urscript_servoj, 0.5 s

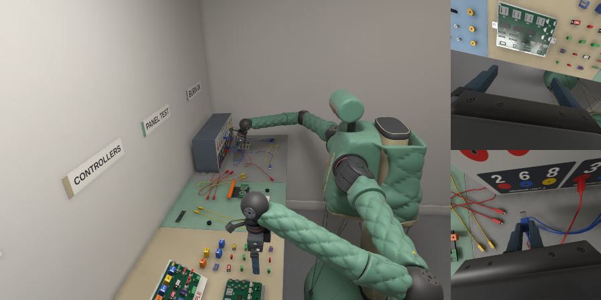R joints 75 74 -70 114 75 -75 32, 748 -452 132, 41 6 -91, 15 -99 0, 15. L joints 118 103 -94 116 -85 114 -165, 456 699 256, 0 0 -100, 0 -100 0, 110. Torso joints 573. Base. Camera 342 1438 987, 23 -89 -40, -97 -20 -10
servoj([1.3004, 1.2904, -1.2136, 1.9946, 1.3170, -1.3147, 0.5560]) # right
rq_move(221) # right
servoj([2.0633, 1.7890, -1.6399, 2.0241, -1.4822, 1.9838, -2.8835]) # left
rq_move(0) # left
set_torso([0.573])
set_base([0.000, 0.000, 0.0000])

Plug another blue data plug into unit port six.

servoj([1.2514, 1.2135, -1.2381, 1.9129, 1.1966, -1.2985, 0.7074]) # right
rq_move(255) # right
servoj([2.0637, 1.7902, -1.6394, 2.0250, -1.4821, 1.9841, -2.8837]) # left
set_base([0.000, 0.000, -0.0006])
